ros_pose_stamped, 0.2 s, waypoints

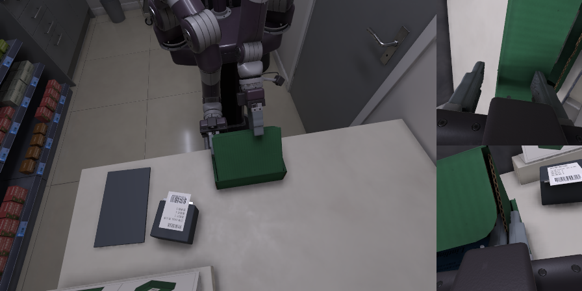R 491 -98 960, 99 -5 -12, -6 -100 -6, 6. L 472 39 1043, 66 0 -75, -75 -1 -66, 66. Base. Camera 839 -76 1605, -50 -1 -87, 12 99 -9
right_pose: {position: {x: 0.4914, y: -0.0985, z: 0.9599}, orientation: {x: -0.745, y: 0.043, z: -0.665, w: 0.001}}
right_gripper: {position: 0.0061}
left_pose: {position: {x: 0.4721, y: 0.0391, z: 1.0435}, orientation: {x: -0.667, y: 0.658, z: -0.248, w: 0.248}}
left_gripper: {position: 0.0657}
base: {forward: 0.0000, left: 0.0000, turn_left: 0.000}

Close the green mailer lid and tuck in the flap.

right_pose: {position: {x: 0.4916, y: -0.0987, z: 0.9606}, orientation: {x: -0.746, y: 0.044, z: -0.665, w: 0.000}}
right_gripper: {position: 0.0000}
left_pose: {position: {x: 0.4856, y: 0.0409, z: 1.0316}, orientation: {x: -0.665, y: 0.658, z: -0.247, w: 0.252}}
left_gripper: {position: 0.0427}
